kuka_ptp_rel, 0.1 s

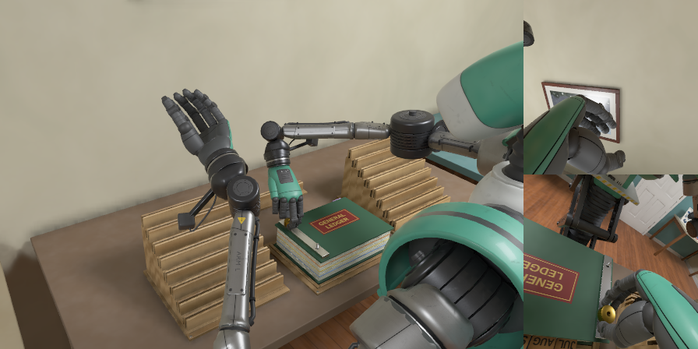R joints 90 12 -93 44 122 -101 -118, 523 -71 98, -1 0 -100, -87 49 1, 22, tips 15 28 125, 24 63 126, 6 66 126, -10 40 66, -21 39 60. L joints 33 56 -20 129 -17 -31 -65, 558 233 470, 64 23 73, -62 71 32, 34, tips 15 -22 125, 21 -71 125, 4 -72 126, -13 -72 121, -28 -74 110. Torso joints 257. Base. Camera -57 666 738, 59 -64 -48, -73 -69 2

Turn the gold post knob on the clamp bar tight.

R: PTP_REL {A1 -0.41, A2 5.13, A3 0.63, A4 7.08, A5 0.46, A6 7.63, A7 10.57}
R: GRIP(4.8)
R: SET_thumb({thumb_x 0.8, thumb_y 8.9, thumb_z -4.0})
R: SET_index({index_x -0.8, index_y -5.2, index_z -2.1})
R: SET_middle({middle_x 0.0, middle_y -4.9, middle_z -2.2})
R: SET_ring({ring_x 0.0, ring_y 0.0, ring_z -2.0})
R: SET_little({little_x 0.6, little_y -0.3, little_z -2.3})
L: PTP_REL {A1 -0.06, A2 0.03, A3 0.07, A4 0.01, A5 -0.01, A6 0.03, A7 0.04}
L: GRIP(34.0)
